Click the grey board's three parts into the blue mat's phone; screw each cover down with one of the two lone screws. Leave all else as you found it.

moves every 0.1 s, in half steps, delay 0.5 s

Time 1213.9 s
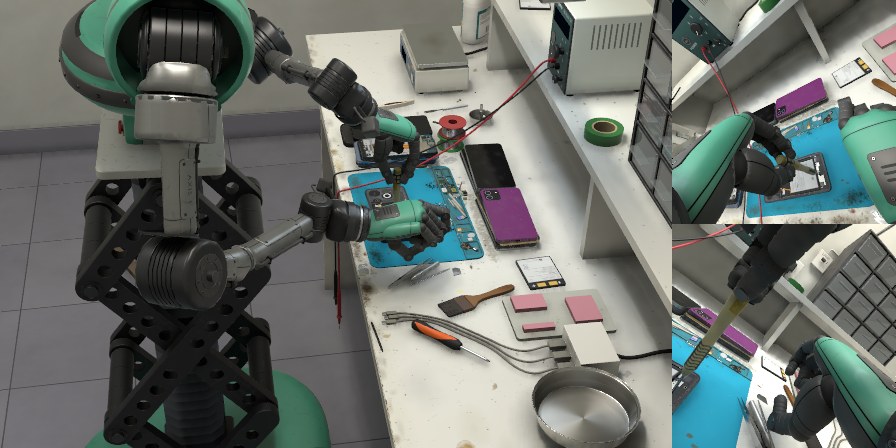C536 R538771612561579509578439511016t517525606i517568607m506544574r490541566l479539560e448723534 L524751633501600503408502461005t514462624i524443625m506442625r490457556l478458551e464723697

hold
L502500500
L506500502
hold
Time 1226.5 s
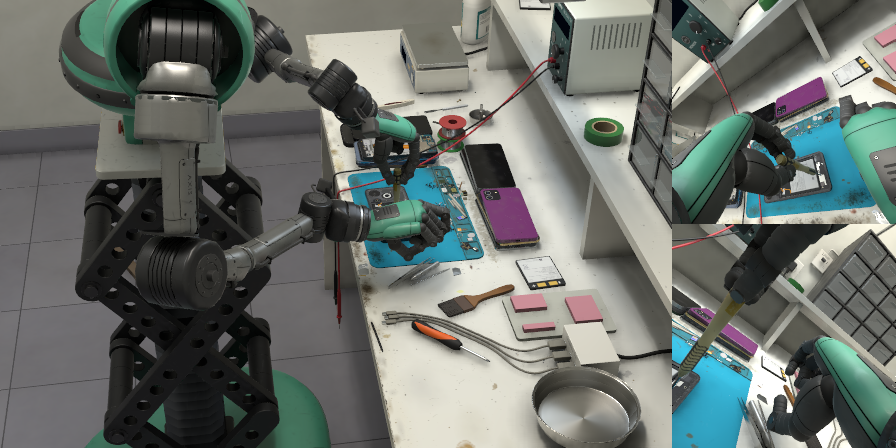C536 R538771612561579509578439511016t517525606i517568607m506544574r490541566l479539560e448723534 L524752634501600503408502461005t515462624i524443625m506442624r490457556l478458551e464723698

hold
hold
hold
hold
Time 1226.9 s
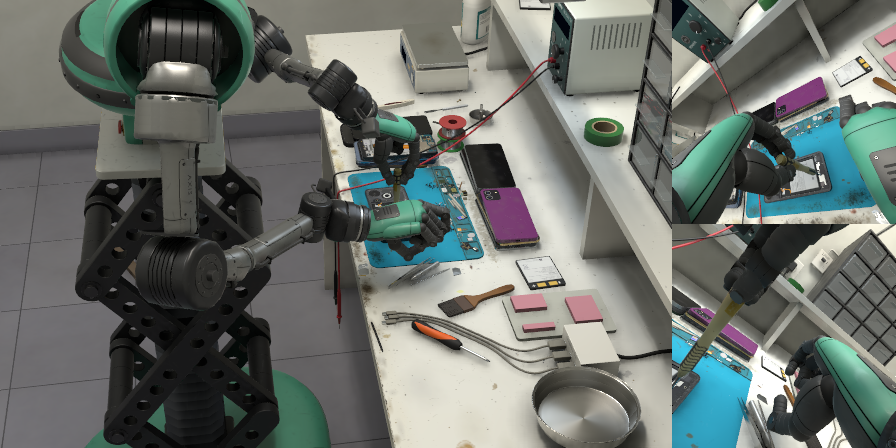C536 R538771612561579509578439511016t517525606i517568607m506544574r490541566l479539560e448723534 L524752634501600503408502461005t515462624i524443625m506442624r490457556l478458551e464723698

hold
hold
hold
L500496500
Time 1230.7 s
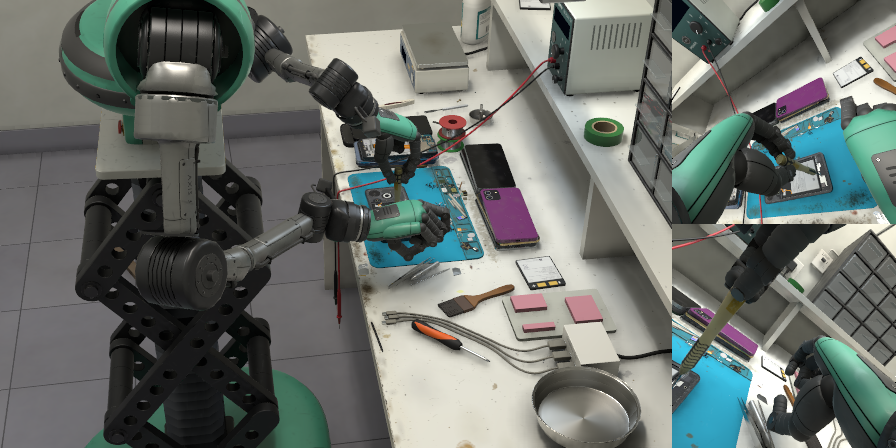C536 R538771612561579509578439511016t517525606i517568607m506544574r490541566l479539560e448723534 L524751634501600503408502461005t515462624i524443625m506442624r490457556l478458551e465723698

L500502500498510500500
L500502500500524500500
L500502500500538500500
L500502502500550500500
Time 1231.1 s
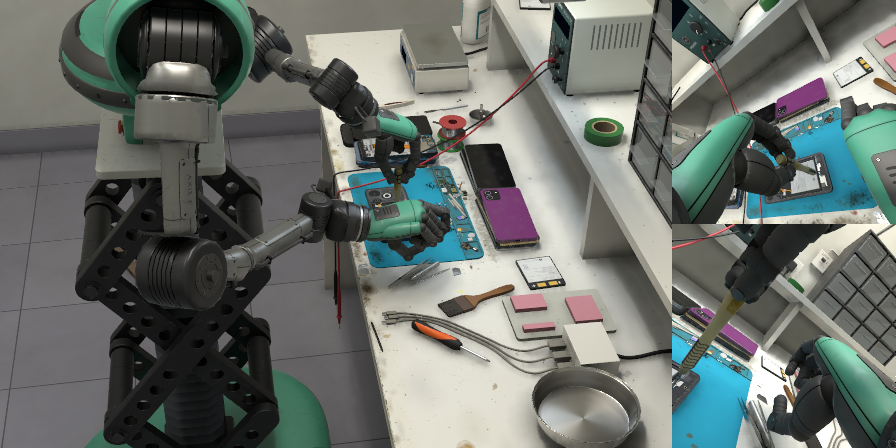C536 R538771612561579509578439511016t517525606i517568607m506544574r490541566l479539560e448723534 L524751634501600503408502461005t515462624i524443625m506442624r490457556l478458551e464723698

L500500502500556502500
L500500502500558502500
L500502500500558500500
L500502500500558500500
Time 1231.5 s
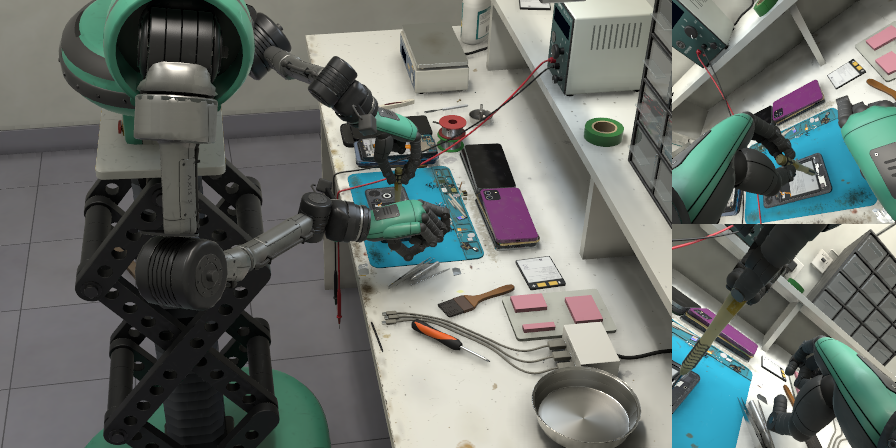C536 R538771612561579509578439511016t517525606i517568607m506544574r490541566l479539560e448723534 L524751633501600501404501472005t515462624i524443625m506442624r490457556l478458551e464722703

L498500500500556500500
L500502502500556500500
L500502502500558500500
L500502502500558502500
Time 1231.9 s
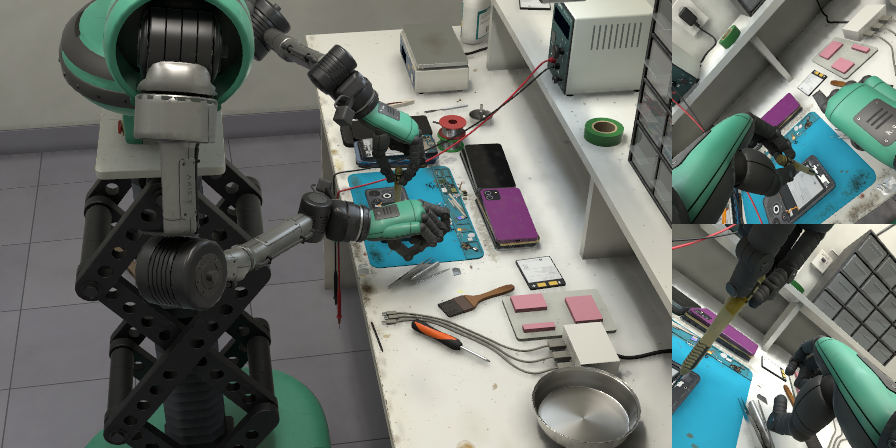C536 R538771612561579509578439511016t517525606i517568607m506544574r490541566l479539560e448723534 L524751634501600501401501512005t515462624i524443625m506442624r490457556l478458551e463716715

L502504500500556502500
L502504500498556500500t500490497i499505498m499506497
L500504502500558502500
L502504502500558502500
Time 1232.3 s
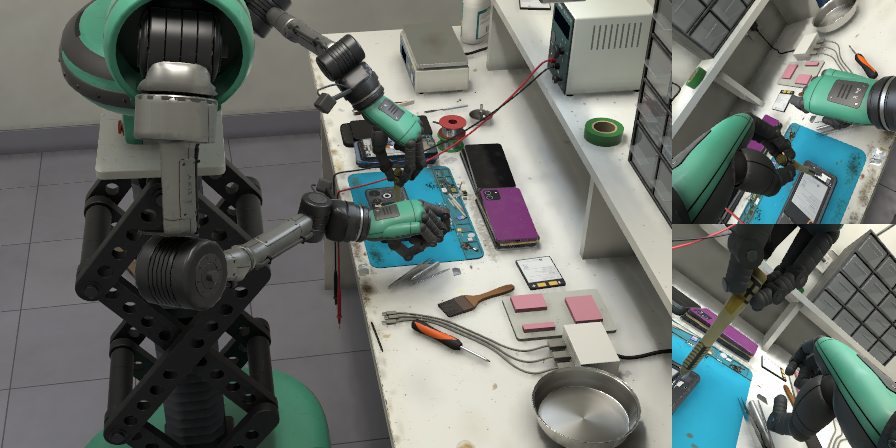C536 R538771612561579509578439511016t517525606i517568607m506544574r490541566l479539560e448723534 L524751634502600501415501552005t515462624i524443625m506442624r490457556l478458551e464709723

L502504500500556502500
L502504500500556500500
L500504500500548500500
L500504500500538502500
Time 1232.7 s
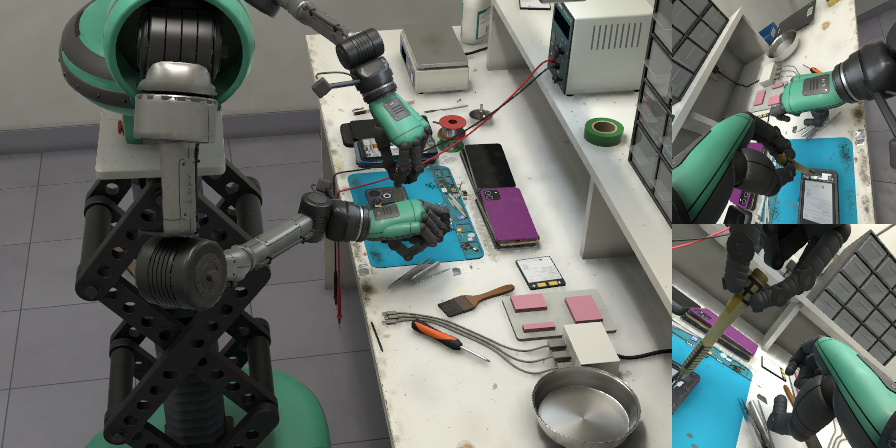C536 R538771612561579509578439511016t517525606i517568607m506544574r490541566l479539560e448723534 L524751634502600500444501583004t514462624i524443625m506442624r490457556l478458551e469702727

L500504502500524502500
hold
hold
hold
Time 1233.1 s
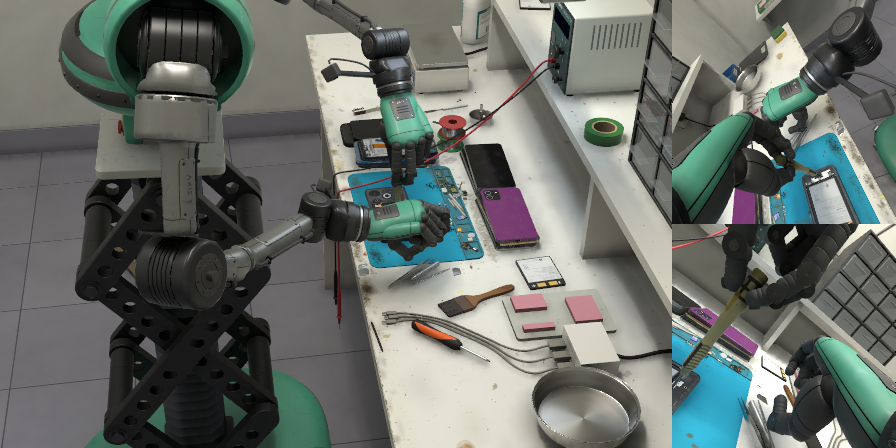C536 R538771612561579509578439511016t517525606i517568607m506544574r490541566l479539560e448723534 L525751634503600499482501598004t514462624i524443625m505443624r490457556l478458551e474698727

L496504504496500498500
L494502506492500496500
L496502506
hold
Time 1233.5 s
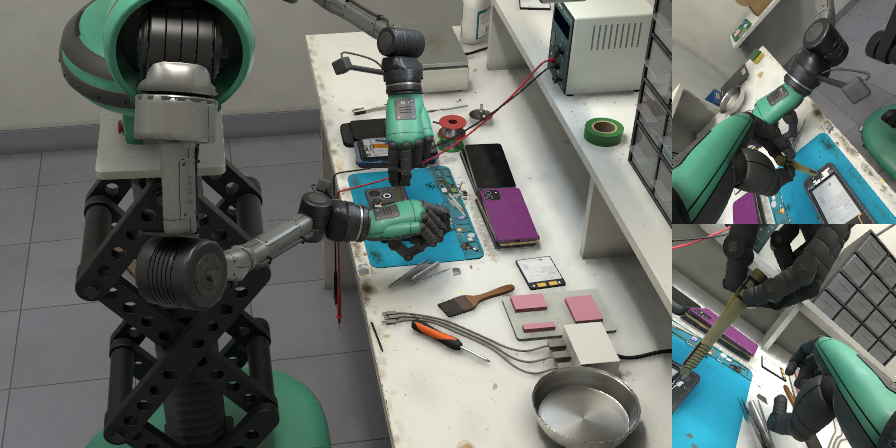C536 R538771612561579509578439511016t517525606i517568607m506544574r490541566l479539560e448723534 L525751634502600498496502600004t514462624i524443625m505443624r490457556l478458551e476698726

L498504500500500500500
hold
hold
hold
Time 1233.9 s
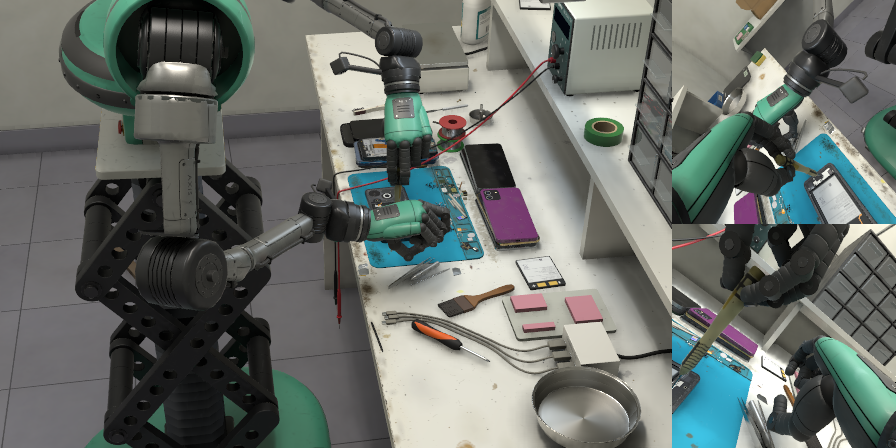C536 R538771612561579509578439511016t517525606i517568607m506544574r490541566l479539560e448723534 L524751635504600495496505600004t514462624i524443625m505442624r490457556l478458551e473698727

L500504500500502500500
L500504500500510500500
L502504500500522500500
L502504500500536502500
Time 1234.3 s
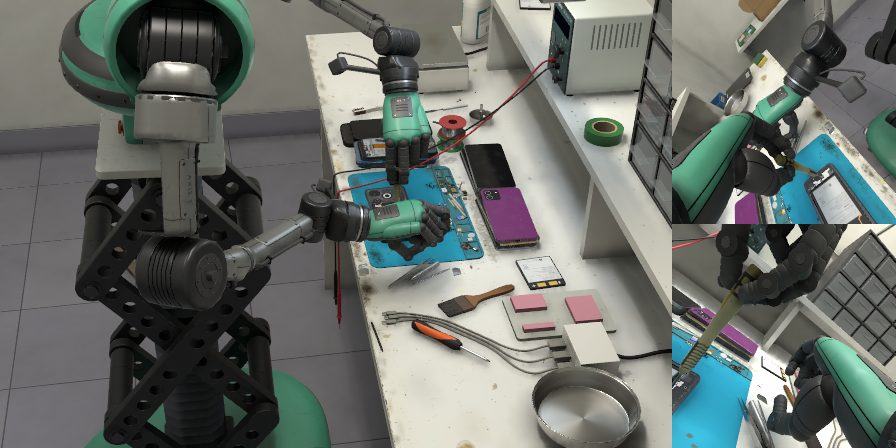C536 R538771612561579509578439511016t517525606i517568607m506544574r490541566l479539560e448723534 L524751635504600495496506600004t514462624i524443625m505442624r490457556l478458551e473698727

L502504500502546502500
L502504500502552500500
L500504500500552500500
L500504500500552502500
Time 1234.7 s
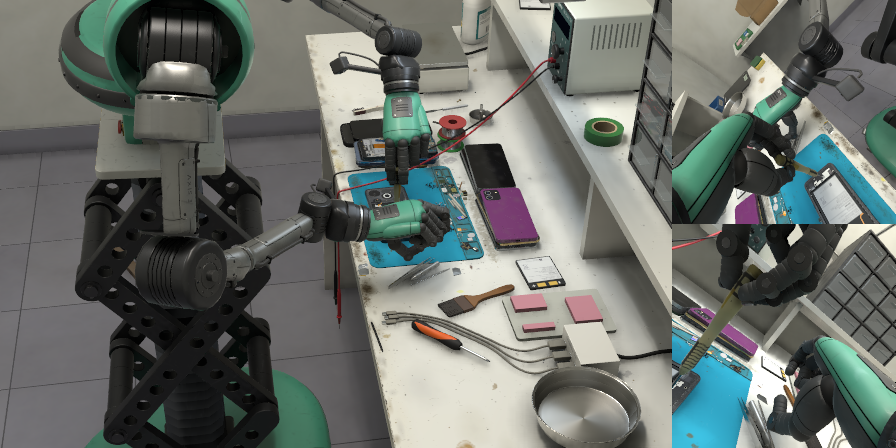C536 R538771612561579509578439511016t517525606i517568607m506544574r490541566l479539560e448723534 L524751635504600494504506600004t514462624i524443625m505442624r490457556l478458551e474698727

L502504498500552502500
L502504498500552500500
L502504498502550500500
L502504500502542500500
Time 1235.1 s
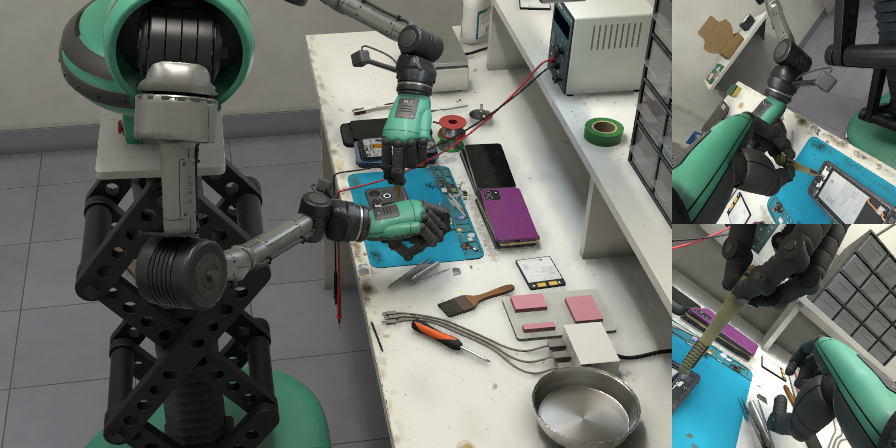C536 R538771612561579509578439511016t517525606i517568607m506544574r490541566l479539560e448723534 L525751635502600493538506592004t514462624i524443624m505442624r490457556l478458551e481698721

L500504500502530500500
L500504500502518502500
hold
hold
